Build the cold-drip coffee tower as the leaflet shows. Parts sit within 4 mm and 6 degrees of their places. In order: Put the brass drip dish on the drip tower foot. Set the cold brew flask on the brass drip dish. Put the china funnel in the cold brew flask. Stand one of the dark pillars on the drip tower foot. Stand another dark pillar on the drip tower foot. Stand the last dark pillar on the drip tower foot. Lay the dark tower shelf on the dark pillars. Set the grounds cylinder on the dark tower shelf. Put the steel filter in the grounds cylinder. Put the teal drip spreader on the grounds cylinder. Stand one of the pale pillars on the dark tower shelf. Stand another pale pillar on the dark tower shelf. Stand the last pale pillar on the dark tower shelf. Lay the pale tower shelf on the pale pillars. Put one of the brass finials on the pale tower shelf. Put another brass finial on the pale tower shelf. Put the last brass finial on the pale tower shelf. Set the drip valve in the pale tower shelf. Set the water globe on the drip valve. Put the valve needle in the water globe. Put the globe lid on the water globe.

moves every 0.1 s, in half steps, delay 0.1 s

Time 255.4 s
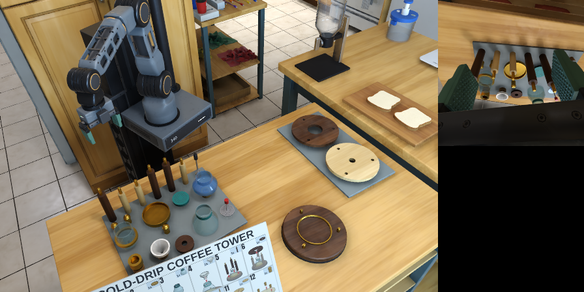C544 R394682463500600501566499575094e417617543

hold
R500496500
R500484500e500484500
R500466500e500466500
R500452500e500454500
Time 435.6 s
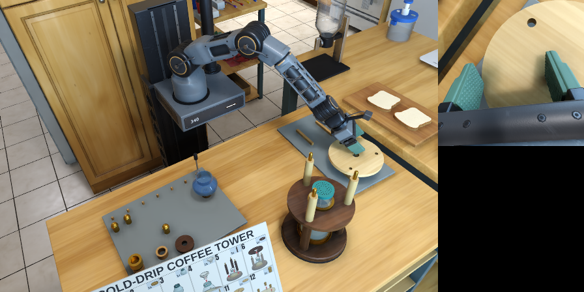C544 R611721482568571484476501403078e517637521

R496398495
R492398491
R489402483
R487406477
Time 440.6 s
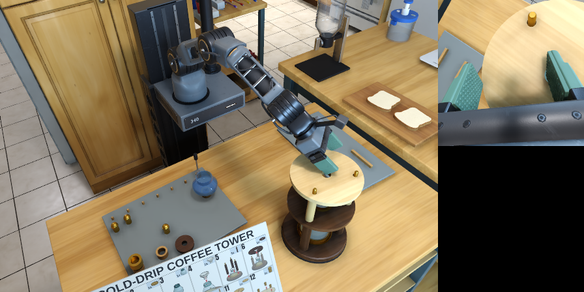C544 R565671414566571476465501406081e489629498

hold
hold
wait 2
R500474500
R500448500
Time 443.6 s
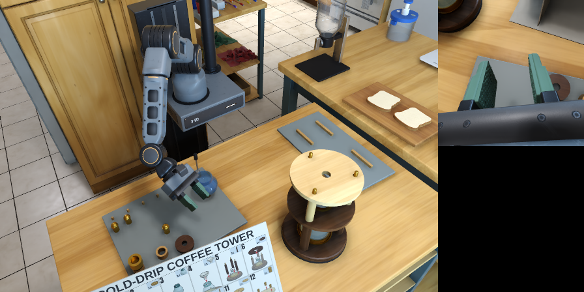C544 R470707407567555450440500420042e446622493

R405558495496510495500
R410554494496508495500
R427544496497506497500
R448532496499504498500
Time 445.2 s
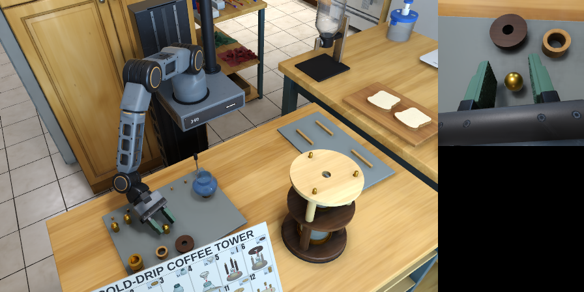C544 R444734405565550443434501425042e430644485

hold
hold
R500500500500500500460
R500500500500500500460
R500500500500500500460
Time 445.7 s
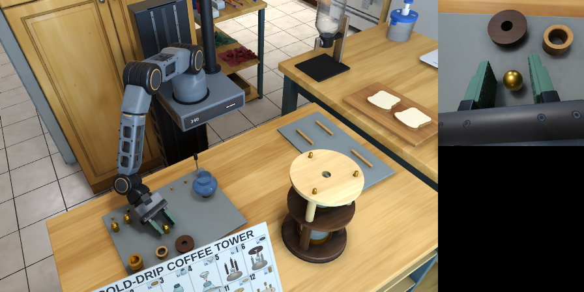C544 R444735405565550443434501425042e430645485

R500498500500500500462
hold
hold
R500500500
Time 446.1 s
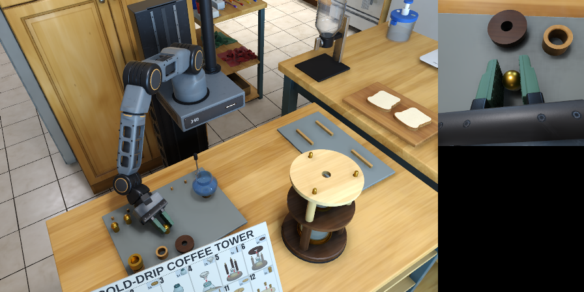C544 R444735405565550443434501425022e430645485

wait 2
R500474500
R500446500
R502418499
R506406501
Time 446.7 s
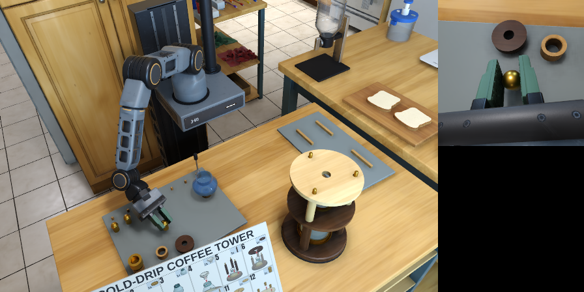C544 R444730405565550442433500425022e430641486

R512396498
R520400499
R527406498
R533412499
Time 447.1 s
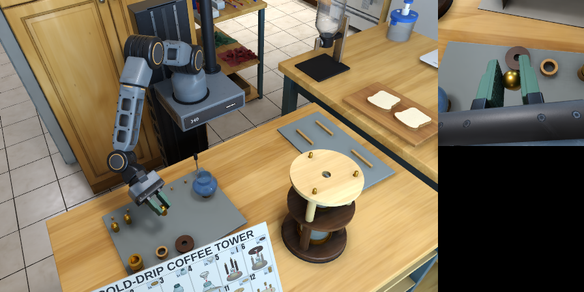C544 R447708405565550443433500425022e433628492

R540416498
R544420497
R551428496
R557434497
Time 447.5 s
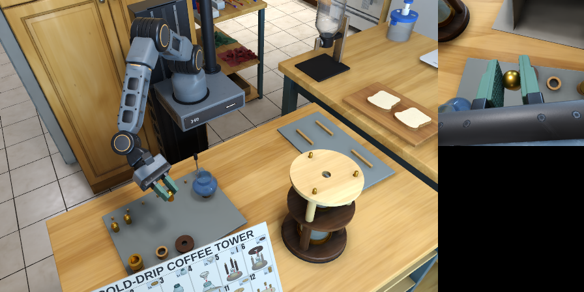C544 R455691405565550443433501425022e439617499

R566438498
R573442497
R579448495
R584454495
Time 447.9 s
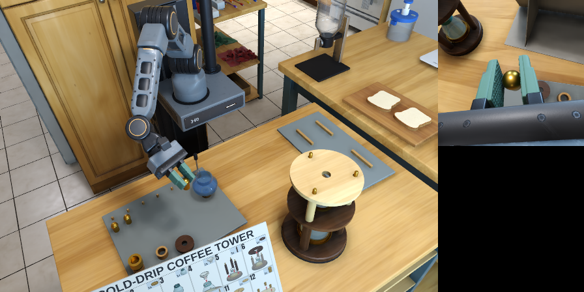C544 R467679404565550443434501425022e446611504

R590460496500498500500
R598464497
R603472496
R607474495
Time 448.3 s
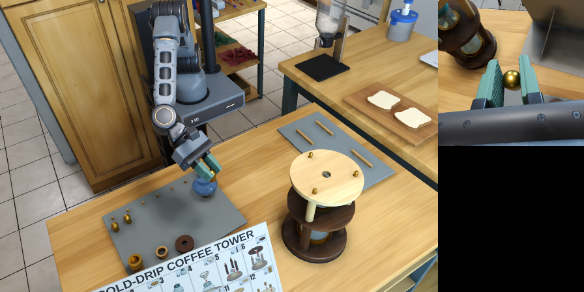C544 R488670403565551443434501425022e454608507

R610474495
R613476495
R611476496
R611476496
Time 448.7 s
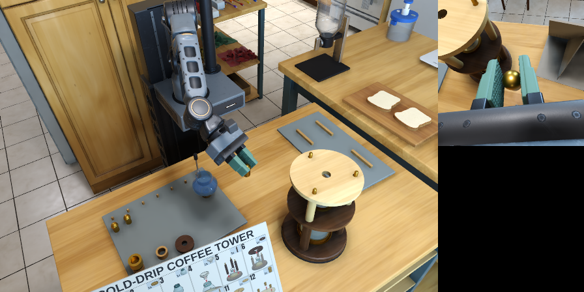C544 R508666402565551443434500425022e463608507

R611476496
R613476495
R610478495
R610476495
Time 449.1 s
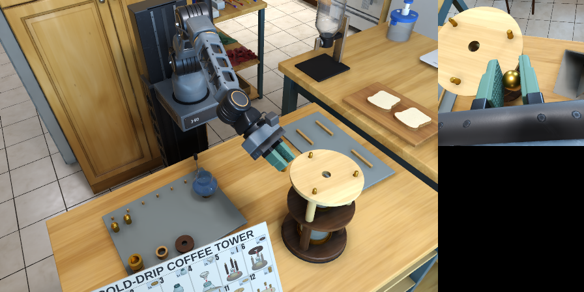C544 R532661401565551444434500425022e472612506

R610476495
R613476495
R611478496502500499500
R608478496
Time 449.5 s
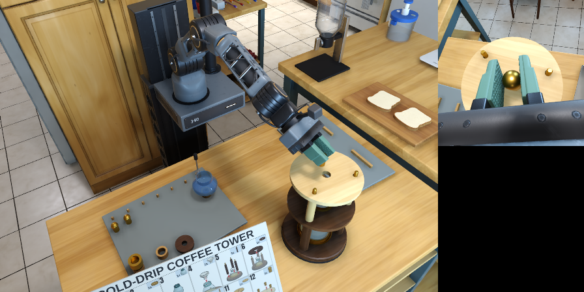C544 R558656400565551444434500425022e483620502

R596490496
R580506496
R547524497
R520532499
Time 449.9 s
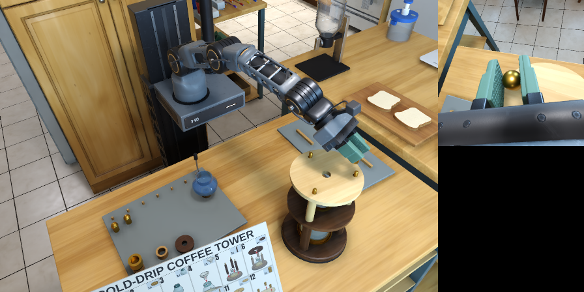C544 R575655399565551444434501425022e495636497

R503520500
hold
hold
R500500500
hold
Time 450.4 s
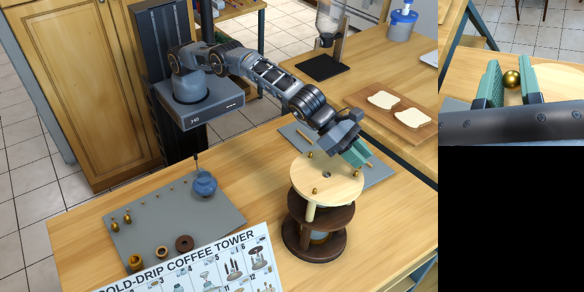C544 R578659399565551444434501425022e496639496

R500512497
R502522496497500500500
R500528497
R499526498
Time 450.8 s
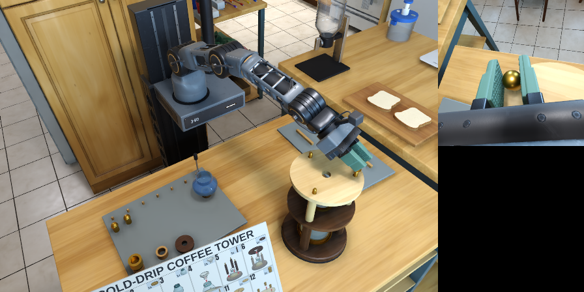C544 R578662398565550443434500425022e497640496

R500524500
R500522500
R500514500
hold
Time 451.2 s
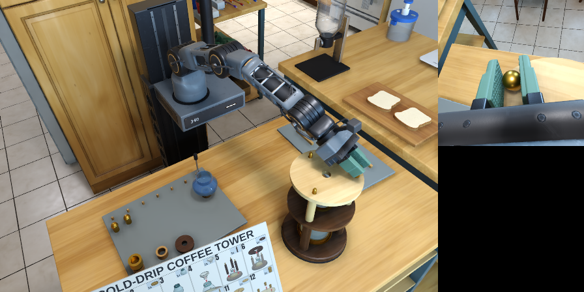C544 R578667399565550443434500425022e497640496

hold
hold
R500502500500500500514
hold
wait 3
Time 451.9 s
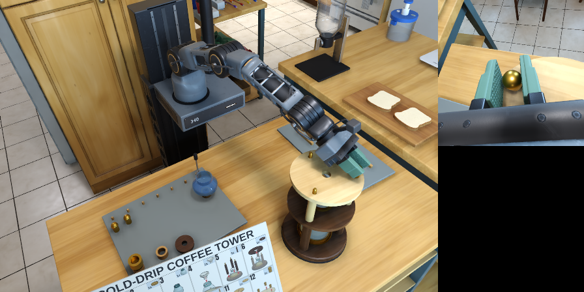C544 R578668399565550443434500425029e497640496

hold
R500498500
hold
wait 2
R500476500499500498500
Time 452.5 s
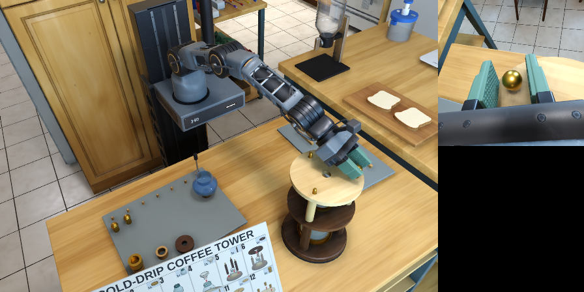C544 R578668399565550443434500425036e497640496

R500448500497500497500
R499416498495500494500
R494408499492500491500
R480420501492496494500
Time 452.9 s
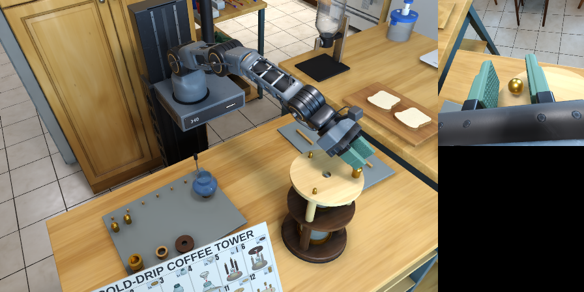C544 R578656398567547442434500425036e496639496

R460448505495492497500
R435492507500488503500
R415526508504486507500
R402546511506484511500
